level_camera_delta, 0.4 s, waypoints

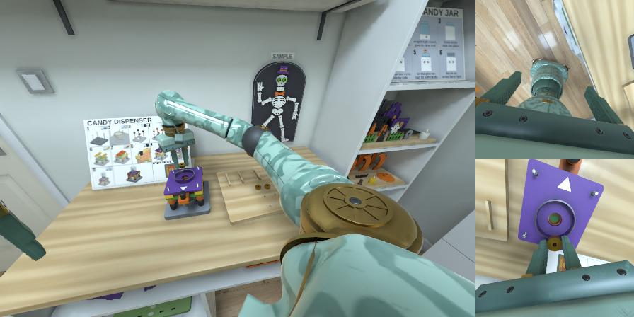R -210 328 493, -1 100 -1, -76 -2 -65, 25. L -280 194 54, 0 100 0, 51 0 86, 110. Base. Head -60 32. Camera 479, 0 53 85, 100 0 0

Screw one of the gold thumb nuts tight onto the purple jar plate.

R471504504501500500491 L500500500 B500500500
